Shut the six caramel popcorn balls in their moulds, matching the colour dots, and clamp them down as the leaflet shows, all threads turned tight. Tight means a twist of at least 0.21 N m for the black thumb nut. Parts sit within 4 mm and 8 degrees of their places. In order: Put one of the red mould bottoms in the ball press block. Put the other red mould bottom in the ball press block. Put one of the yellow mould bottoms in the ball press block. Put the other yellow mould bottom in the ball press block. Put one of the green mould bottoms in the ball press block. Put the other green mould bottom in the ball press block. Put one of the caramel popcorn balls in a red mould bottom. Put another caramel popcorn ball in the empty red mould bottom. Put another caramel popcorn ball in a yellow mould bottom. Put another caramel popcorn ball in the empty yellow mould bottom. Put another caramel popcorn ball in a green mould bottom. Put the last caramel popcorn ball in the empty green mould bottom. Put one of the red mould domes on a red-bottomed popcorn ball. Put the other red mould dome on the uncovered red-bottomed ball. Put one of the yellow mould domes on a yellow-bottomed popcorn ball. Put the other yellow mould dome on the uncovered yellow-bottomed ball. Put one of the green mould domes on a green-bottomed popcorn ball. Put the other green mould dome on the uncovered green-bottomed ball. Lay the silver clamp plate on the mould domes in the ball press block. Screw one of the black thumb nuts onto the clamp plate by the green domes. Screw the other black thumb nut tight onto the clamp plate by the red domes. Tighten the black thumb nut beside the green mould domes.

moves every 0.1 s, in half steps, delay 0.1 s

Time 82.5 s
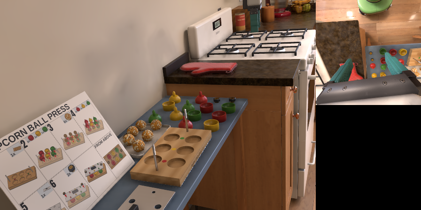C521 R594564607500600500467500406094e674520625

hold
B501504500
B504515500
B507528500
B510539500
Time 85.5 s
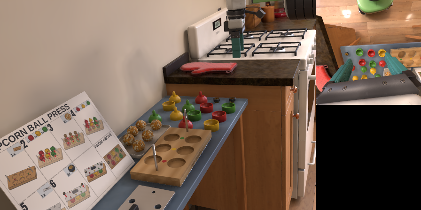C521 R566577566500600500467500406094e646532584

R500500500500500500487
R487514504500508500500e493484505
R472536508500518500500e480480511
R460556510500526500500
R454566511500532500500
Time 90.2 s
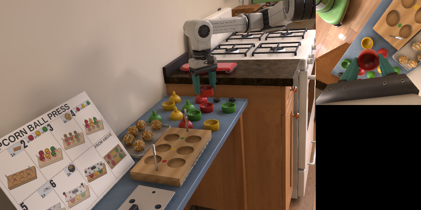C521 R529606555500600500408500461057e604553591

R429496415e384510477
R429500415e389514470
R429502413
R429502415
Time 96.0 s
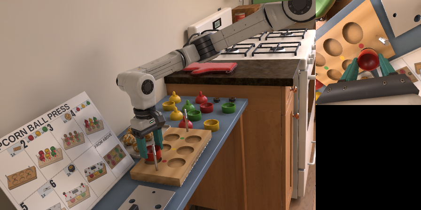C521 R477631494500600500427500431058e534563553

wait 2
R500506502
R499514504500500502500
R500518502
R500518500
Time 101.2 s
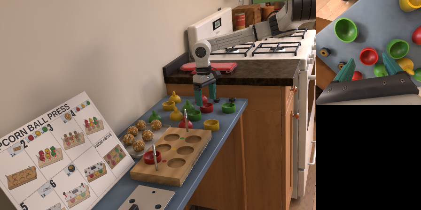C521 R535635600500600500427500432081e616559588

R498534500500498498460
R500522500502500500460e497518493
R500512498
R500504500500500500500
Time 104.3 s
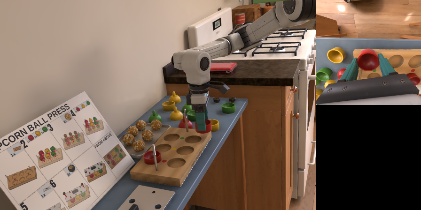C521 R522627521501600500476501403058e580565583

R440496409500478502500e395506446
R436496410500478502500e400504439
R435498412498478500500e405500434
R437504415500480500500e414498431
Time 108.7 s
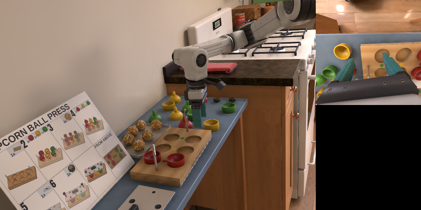C521 R523626534499600500469499405081e586564585

R547526585502520500500e592498509
R539538571502518500500e575502502
R526538549500512500500e547508496
R514524527
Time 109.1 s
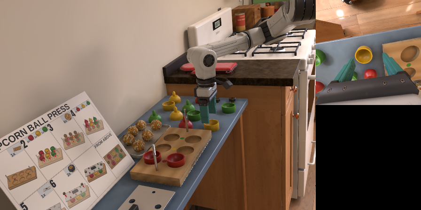C521 R532632551500600500456500410081e605564587

R505510509
R502504502
hold
hold
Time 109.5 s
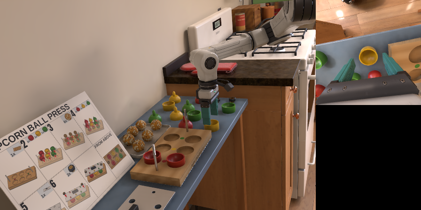C521 R534635553499600500455500411081e609564587

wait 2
R500518500500500498500
R500534500500500498460
R500534500500500500460
R500522500500500500460
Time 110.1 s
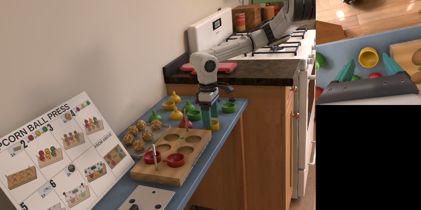C521 R534639553501600500455500411081e608566586

hold
R500502500
R500500500500500500460
R500500500500500500460
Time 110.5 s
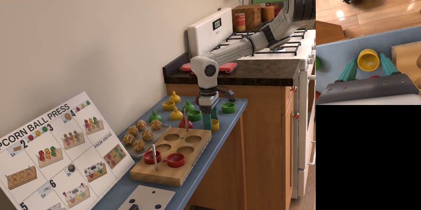C521 R534642553501600500455500411062e608567586

R500500500500500500490
R500500500500500500490
R500500500500500500490
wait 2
R500472498e502494502
R499442494500502500500e499482508
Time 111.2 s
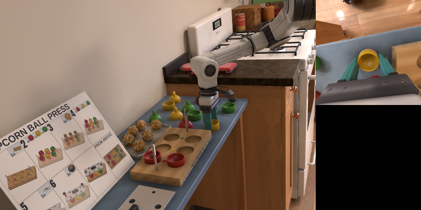C521 R534641553501600500455500411058e608567586

R492424474500512500500e484480510
R485424453500520500500e463488506
R477446427500526500500e442508497
R470474408500528500500e424528484
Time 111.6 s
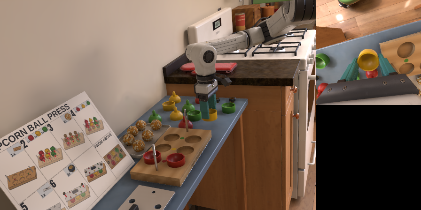C521 R531626546500600500446500416058e604564587

R463494401500528500500e411538471
R457500404500528500500e406540464
R443502414500530500500e402536458
R427502425500530502500e402528454
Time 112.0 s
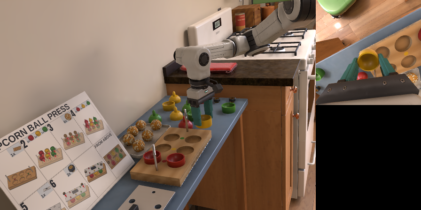C521 R523624526501600500429501429058e586571582

R412502443500528502500e406518452
R403504460500528502500e412508453
R397506473500528502500e420500455
R397508483500528502500e428498456
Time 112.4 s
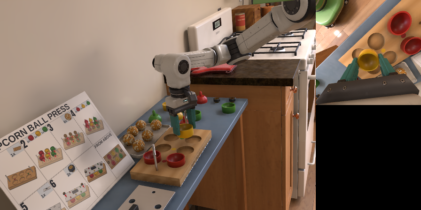C521 R503625515501600500416501446058e565575572

R411516489500524502500
R428524492500518502500
R458520497
R484514499
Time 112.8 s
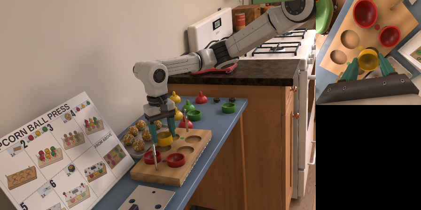C521 R486629512501600500408501460058e552574564

hold
R498502502
hold
hold
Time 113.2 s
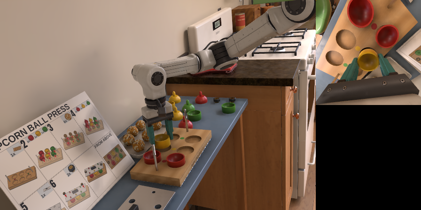C521 R485631512500600500408500460058e551575562

hold
R502508502502502500500
R502516502
R502520502
R500518500
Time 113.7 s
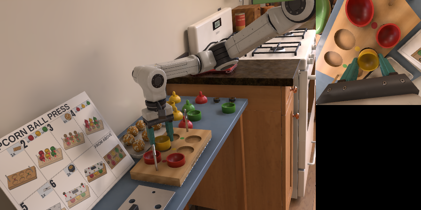C521 R485633513500600501408500461058e551575562

R500516500
R500514500
hold
hold
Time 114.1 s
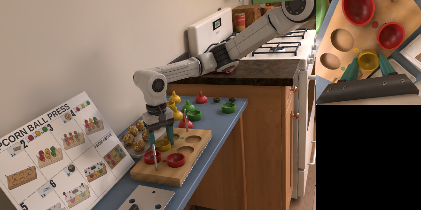C521 R485636513500600501408500461058e552576562

R500502500500500500511
hold
hold
hold
R500494500
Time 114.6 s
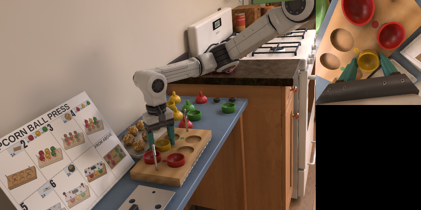C521 R485636513500600500408500461069e552577562

R501468504
R502446514500500500512e502482514
R504452551e520482528
R506474588502500502500e538482541
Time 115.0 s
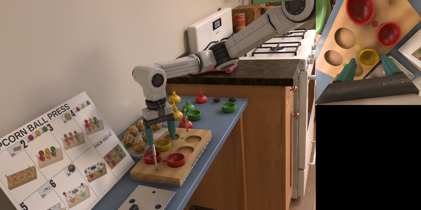C521 R485630514500600500408500461078e552574563

R507488608504500503500e547482546
R508494613504500501500e546484542
R508494613504500501500e545484538
R508494613506500501500e543482535
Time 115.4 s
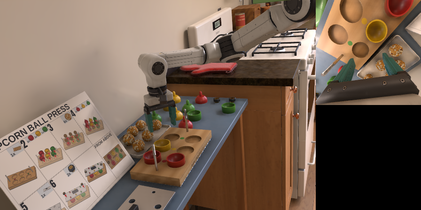C521 R487627535499600502408500461081e561571572

R508496615506500503500e541480533
R508496615504500503500e540482529
R510496615504500501500e535482524
R508496613506500501500e529482521
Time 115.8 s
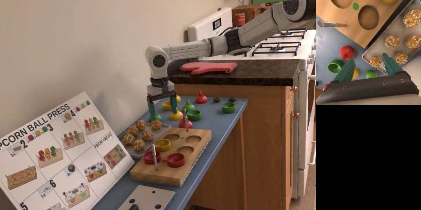C521 R489626560497600505408500461081e570567579

R508496613
R508496613504500503500
R508496613506500503500
R508500611
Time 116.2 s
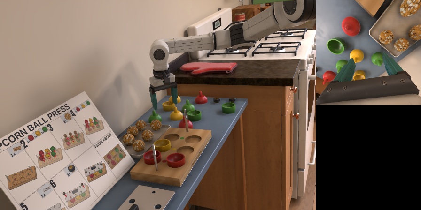C521 R491625584497600508408500461081e575563583

R508506611504500503500
R509516609506500503500e494496501
R507530596e487504494
R506542578504500501500
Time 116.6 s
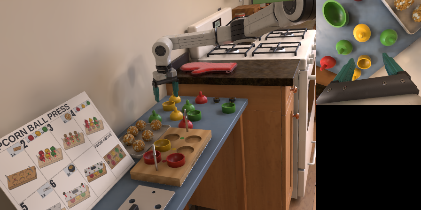C521 R493627608495599511408500461081e576560584

R502536549
R500520522
R499510506
hold
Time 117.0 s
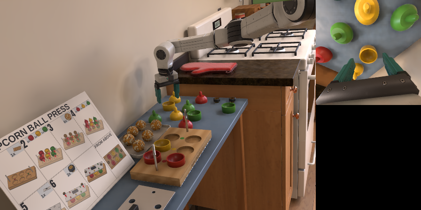C521 R493634620495599512408500461081e572560583

hold
hold
hold
R498518500
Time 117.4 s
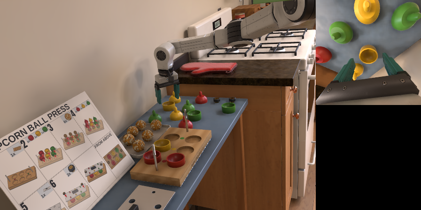C521 R493634620495599513408500461081e572561583

R498536500502500502460
R498536500502500502460
R500522500500500500460
R500512500
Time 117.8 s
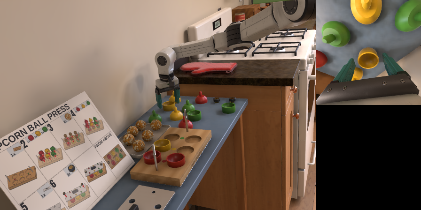C521 R493640620494599513408500461081e571563581

hold
R500498500500500500460
R500498500500500500460
R500498500500500500490
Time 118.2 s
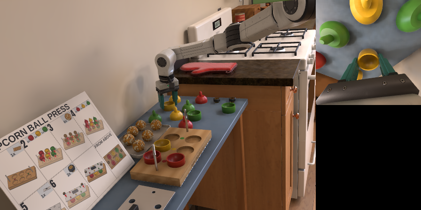C521 R493642620494599513408500461057e570564581

R500498500500500500490
R500498500500500500490
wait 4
R500470498
R501440492
R504420478
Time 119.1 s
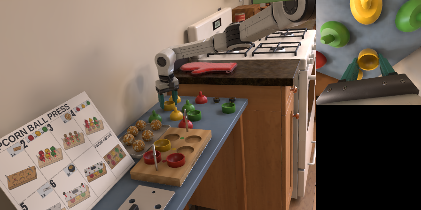C521 R493639620495599513408500461057e571563581

R505416458500502500500
R507428432e534488516
R511448411498502500500
R510466398498502500500
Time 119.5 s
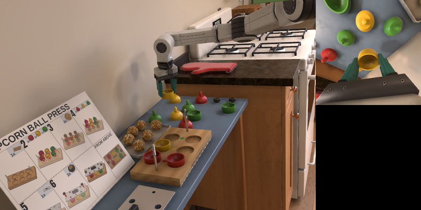C521 R494623611494599514408500461057e578558586

R511472396
R511476394498502498500
R511476394498504498500
R511476392e493510495
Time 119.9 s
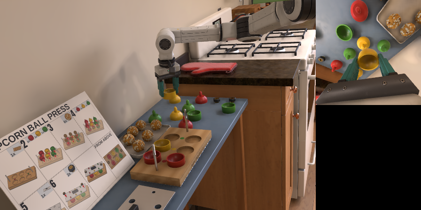C521 R496616590494599514407500463057e582558587

R511474392500502500500e487512492
R511474392e479510491
R509476394498502500500e471500491
R509476394e462480496
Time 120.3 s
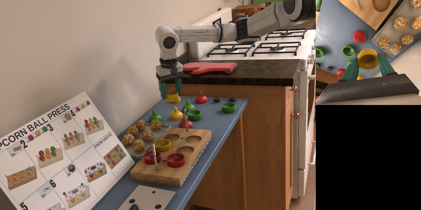C521 R498611567494599514407500464057e580560585

R511474394500502500500e454458499
R511476394500502500500e448458494
R511482394498502500500e441460486
R511496394498502498500e436472480
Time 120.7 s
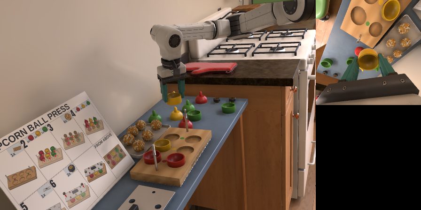C521 R500605545494599514406500466057e570553585

R511512394
R510532400498502500500
R511552411
R509570422500502500500
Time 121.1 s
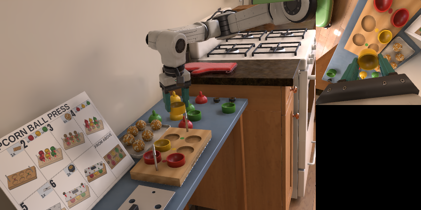C521 R502608522496599514406500467057e557552579

R507578432500502500500
R505576446e484552463
R505566458
R504544474
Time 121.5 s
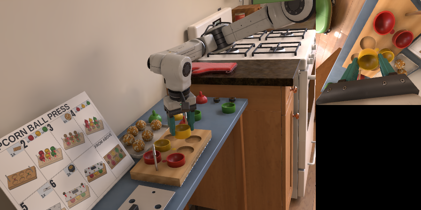C521 R504624508496599514405501468057e550562570

R502520488
R501506496
hold
R500498500500502500500
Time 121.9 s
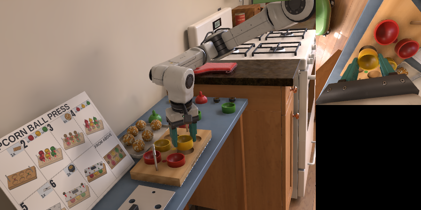C521 R504630504496599514405500468057e549566567

R500498500
hold
hold
R500506498
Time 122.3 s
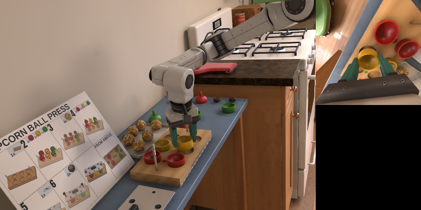C521 R504630504496599514405500469057e549566567

R501516496
R500520498500498502500
R500518500
R500516500
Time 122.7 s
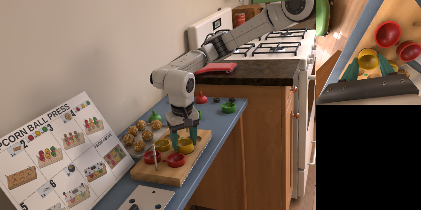C521 R504634504495599513405500468057e550567566

R500514500
R500508500
hold
hold
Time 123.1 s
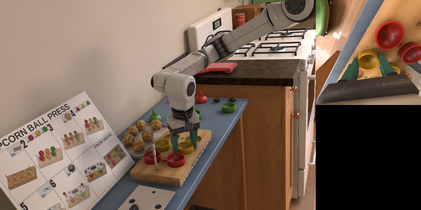C521 R504636504495599513405500468057e550568566

R502500500500500500513
hold
hold
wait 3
R500494500
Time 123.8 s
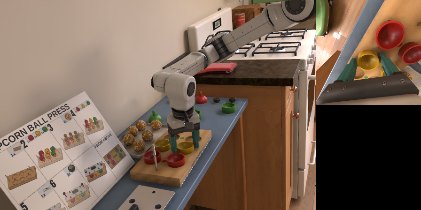C521 R504636504495599513405500468070e550568566

R500472502
R502448511500500500512e504482515
R507446542
R514458575
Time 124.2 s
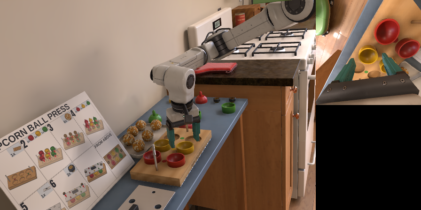C521 R504629505495599513405499468082e550566567

R517470596
R520478601e576474557
R520482603e579476551
R520482603e578472545
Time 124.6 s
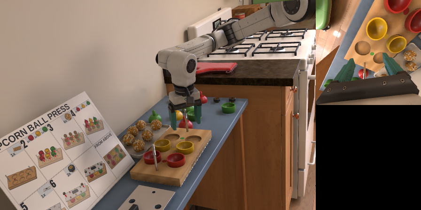C521 R508623526495599513405499468082e563559579

R518480602e575470539
R520480603e576474533
R520484603
R519490604
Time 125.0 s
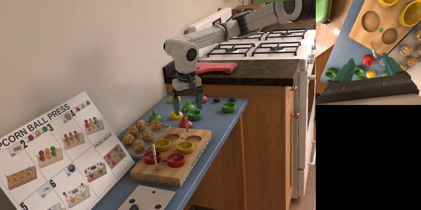C521 R513619548495599513405499468082e580554588

R518504602
R518518600
R519538592e550512502
R517554584e539524496
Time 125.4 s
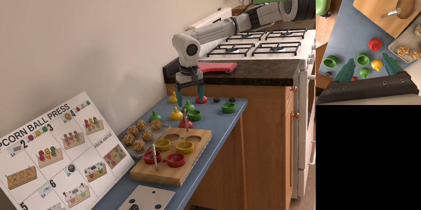C521 R517621569495599513405500468082e594549591

R514560565e525526494
R510554548e515522494
R506536527e507518495
R502518512
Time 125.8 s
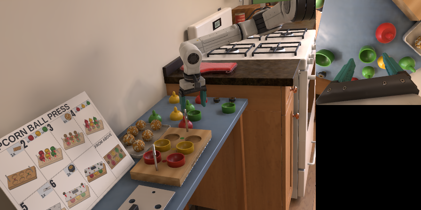C521 R520633582495599513405500468082e601554590

R501506504
R500502502
hold
hold
hold
